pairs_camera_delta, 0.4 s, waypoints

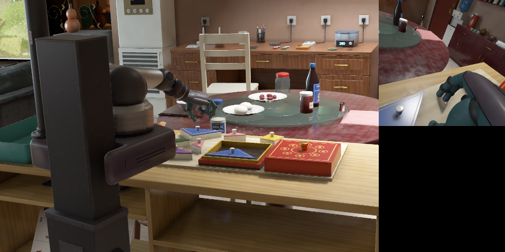R 46 -35 2173, 17 81 57, 94 -31 15, 42, tips 15 18 124, 24 75 126, 6 75 125, -10 40 66, -22 39 60. Base. Camera 639, -5 -97 -26

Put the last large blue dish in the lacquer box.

position x=-18 y=+1 z=+52 rotation rx=-0.8 ry=+4.2 rz=+0.6 thumb thumb_x=+0 thumb_y=+0 thumb_z=+0 index index_x=+0 index_y=+0 index_z=+0 middle middle_x=+0 middle_y=+0 middle_z=+0 ring ring_x=+0 ring_y=+0 ring_z=+0 little little_x=+0 little_y=+0 little_z=+0 | base forward=+0 left=+0 turn_left=+0.0
